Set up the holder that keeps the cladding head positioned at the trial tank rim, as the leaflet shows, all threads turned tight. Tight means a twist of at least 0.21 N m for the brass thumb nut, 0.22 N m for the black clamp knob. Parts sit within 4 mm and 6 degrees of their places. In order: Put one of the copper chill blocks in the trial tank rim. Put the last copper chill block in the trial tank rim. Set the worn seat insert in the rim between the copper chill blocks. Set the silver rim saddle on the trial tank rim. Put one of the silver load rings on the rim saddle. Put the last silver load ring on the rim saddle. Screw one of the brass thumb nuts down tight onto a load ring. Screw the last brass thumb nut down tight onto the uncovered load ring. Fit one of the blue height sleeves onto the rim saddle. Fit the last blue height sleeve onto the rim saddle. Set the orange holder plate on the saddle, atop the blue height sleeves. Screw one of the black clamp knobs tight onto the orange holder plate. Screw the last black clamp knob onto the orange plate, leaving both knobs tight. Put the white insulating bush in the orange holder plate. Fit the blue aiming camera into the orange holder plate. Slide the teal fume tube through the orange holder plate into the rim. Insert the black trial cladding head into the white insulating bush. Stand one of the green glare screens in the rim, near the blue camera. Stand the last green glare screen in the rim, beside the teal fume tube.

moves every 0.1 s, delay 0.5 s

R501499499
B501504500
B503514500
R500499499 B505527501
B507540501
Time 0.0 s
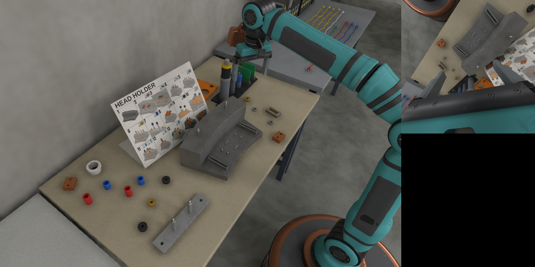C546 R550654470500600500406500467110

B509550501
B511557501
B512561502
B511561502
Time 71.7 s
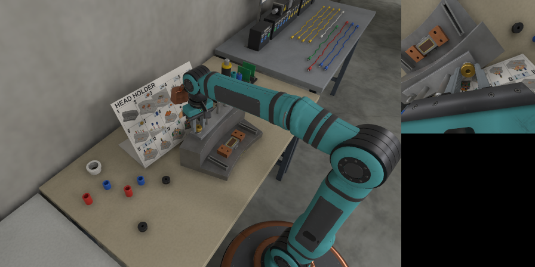C546 R503703450500600500413500450031

R500500499500569500500
R500500499500568500500
R500500499500568500500
R500500499500568500500
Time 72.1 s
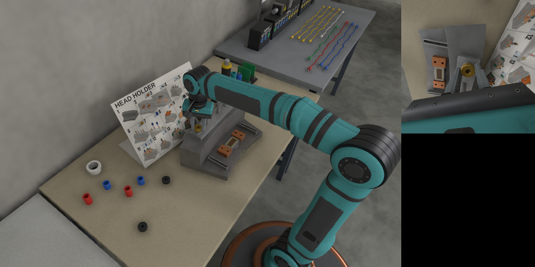C546 R503703450500600500405500530031

R500500499500569500500
R500500499500565500500
R500500499500546500500
R500500499500524500500
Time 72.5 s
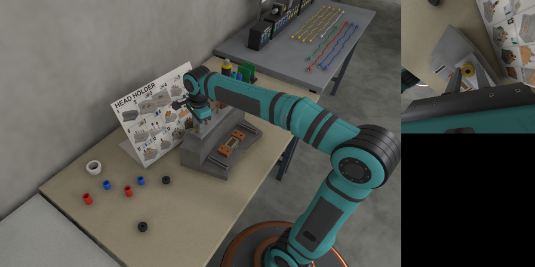C546 R503703450500600500458500591031

hold
hold
hold
hold
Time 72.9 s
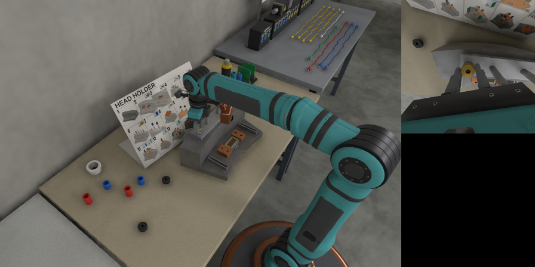C546 R503703450500600500537500593031

R500500499500499500510
hold
hold
hold
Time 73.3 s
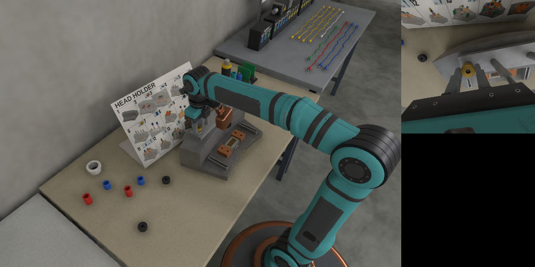C546 R503703450500600500556500583031

R501498500500488500500
R501497500500466500500
R501497500500447500500
R501498499500436500500
R501498499500433500500
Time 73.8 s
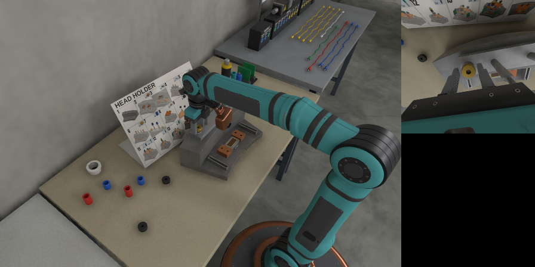C546 R502703450500600500556500583041

R501499499500433500500
R501499499500433500500
R501499499500433500500
R501499499500432500500
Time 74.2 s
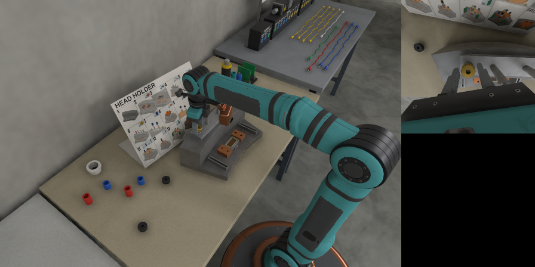C546 R502703450500600500527500596041

R501499499500432500500
R501499499500432500500
R501499499500433501500
R501498499500433501500
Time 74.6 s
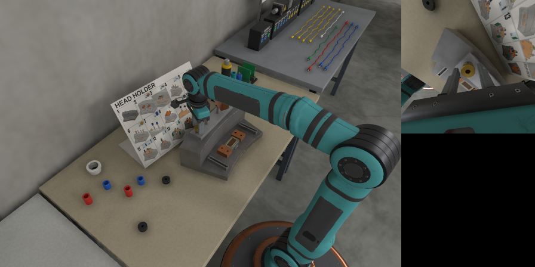C546 R503703450500600500449500586041

R501498500500433501500
R501498500500432500500
R501499500500432500500
R501499499500433500500
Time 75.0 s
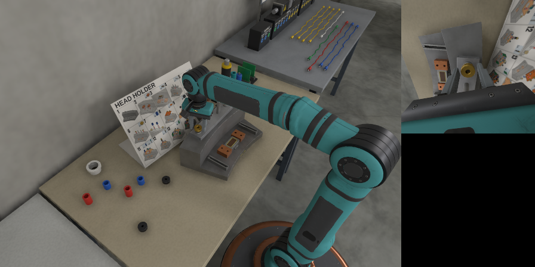C546 R503703450501600500402501522041

R501499499500433500500
R501499499499433500500
R501499499499432500500
R501499500499432500500
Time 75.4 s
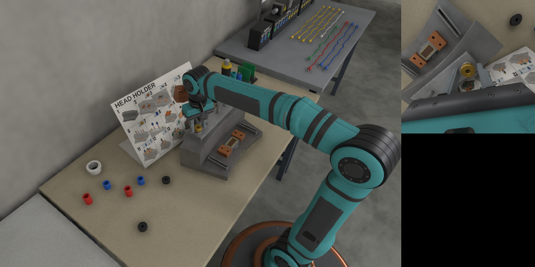C546 R503703450500600500417500444041

R501499500500433500500
R501499500500433500500
R501499499500433500500
R501499499499432500500
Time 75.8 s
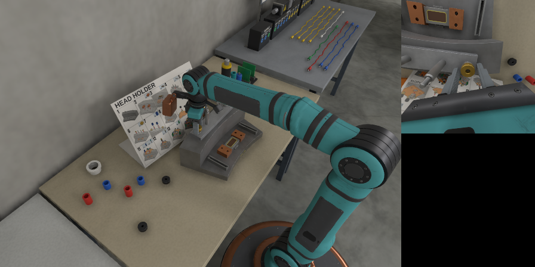C546 R503703450501600500483501401041

R501499499499432500500
R501499500499433500500
R501498499500436500500
R501498499500446500500
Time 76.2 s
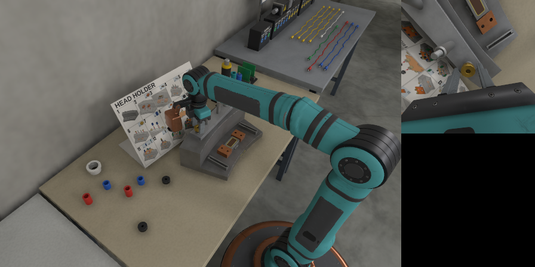C546 R503703450500600501560500420041

R500499499500459500500
R500499500500476500500
hold
hold
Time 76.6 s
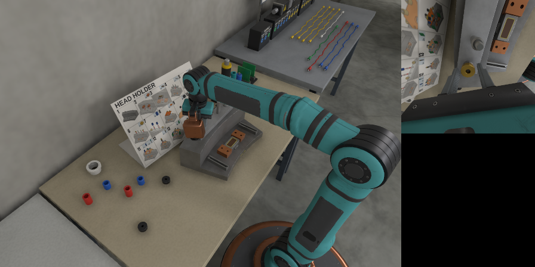C546 R503703450500600500599500489041

R501499499
hold
hold
hold
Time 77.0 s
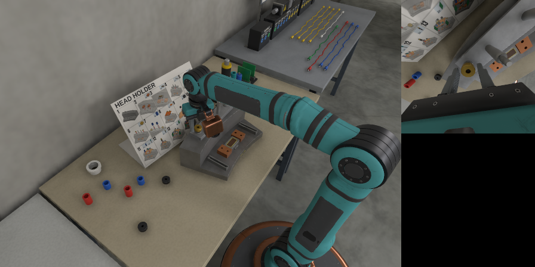C546 R503703450500600500591500542041

R501499499500500500460
hold
hold
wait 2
R501499499500516500500
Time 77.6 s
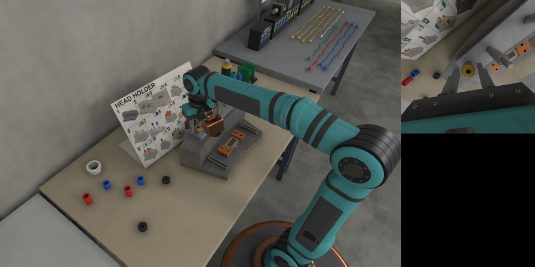C546 R503703450500600500590500544041

R501499499500539500500
R501499499500557500500
R501499499500565500500
R501499499500568500500
R501499499500568500500
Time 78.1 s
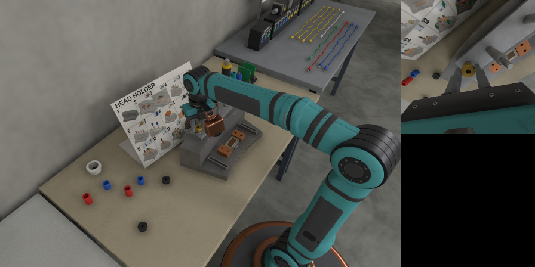C546 R503703450500600500590500543031

R501499499500568500500
R501499499500568500500
R501499499500569500500
R501499499500569500500
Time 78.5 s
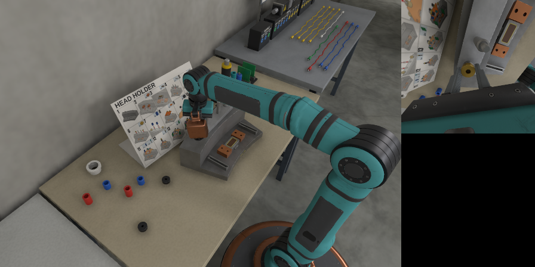C546 R503703450500600500598500480031

R501499499500569500500
R501499499500568500500
R501499499500568500500
R501499499500568500500
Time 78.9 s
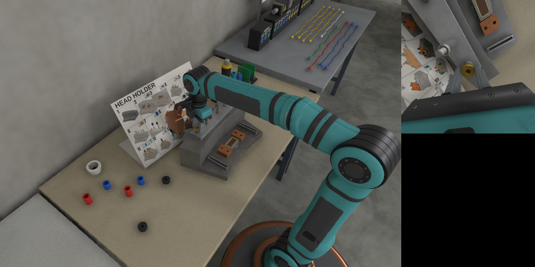C546 R503703450500600500552500414031

R501499499500568500500
R501499499500568500500
R501499499500569500500
R501499499500569500500
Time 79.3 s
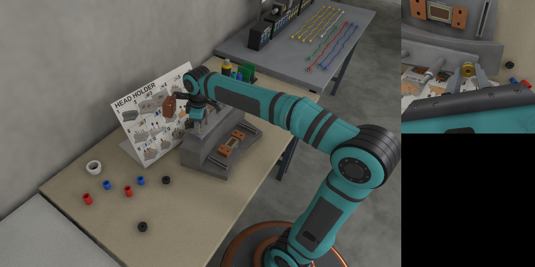C546 R503703450500600500472500404031

R501499499500568500500
R501499499500568500500
R501499499500568500500
R501499499500569500500
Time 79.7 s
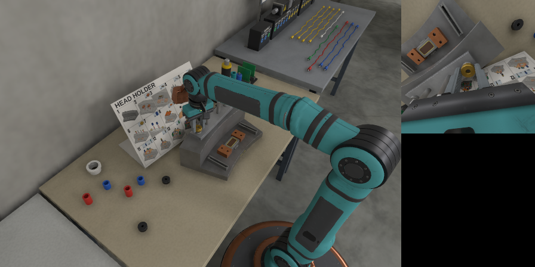C546 R503703450500600500411500455031

R501499499500569500500
R501499499500568500500
R501499499500568500500
R501499499500568500500
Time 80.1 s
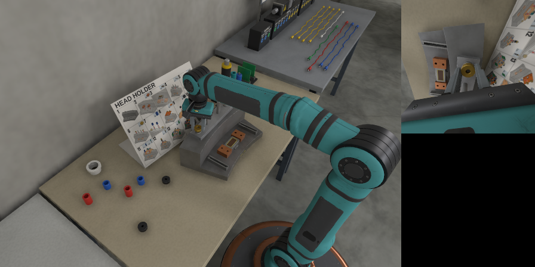C546 R503703450500600500406500535031

R501499499500568500500
R501499499500568500500
R501499499500552500500
R501499499500530500500
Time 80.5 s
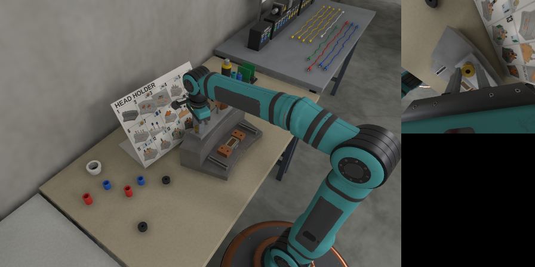C546 R503703450500600500462500592031

hold
hold
hold
hold
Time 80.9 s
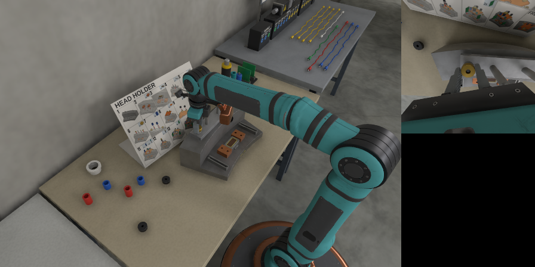C546 R503703450500600500541500591031

R501499499500500500510
hold
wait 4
R501499499500493500500
R501499500500473500500
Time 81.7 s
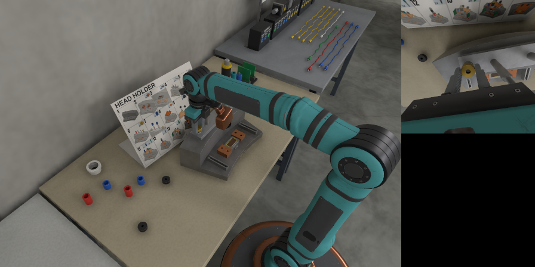C546 R503703450500600500556500583031

R501498500500452500500
R501498500500439500500
R500499499500434500500
R500499499500433500500
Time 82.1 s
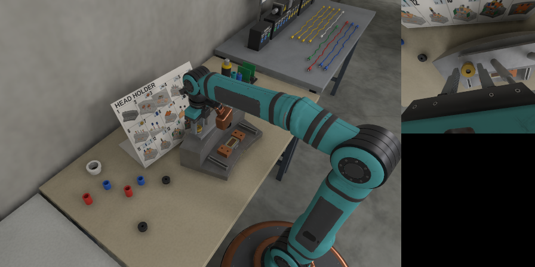C546 R503703450500600500555500583041

R501499499500432500500
R501499499500432500500
R501499499500432500500
R501499499500433501500
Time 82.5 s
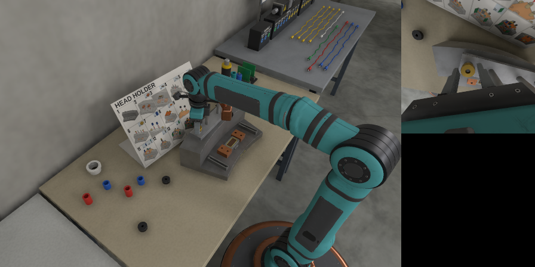C546 R503703450500600500504500600041

R501499499500433501500
R501499499500433501500
R501499499500433500500
R501498500500432500500
